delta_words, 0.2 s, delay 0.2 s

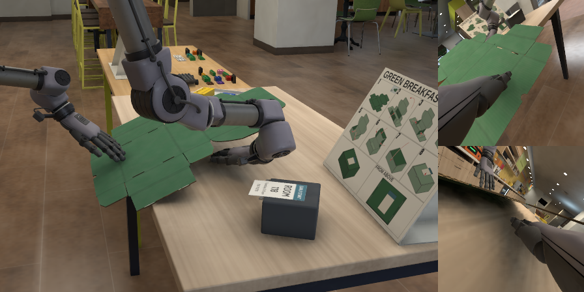R 49 571 1244, -13 97 22, -50 -25 83, 29, tips 55 104 74, 30 143 97, 5 153 102, -20 144 97, -44 121 87. L -367 561 1349, -2 100 1, -99 -2 14, 29, tips 55 -104 74, 30 -143 97, 5 -152 104, -20 -145 97, -44 -122 85. Base. Camera 1345, 0 35 94, 100 -1 0

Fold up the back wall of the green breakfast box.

R left 1 near 1 tipaway 0 open 1i500500500m500500500r500500500l499502498 L right 8 up 31 away 5 tipaway 0 close 1i500501500m500499499r500501501l500500500 B500500500
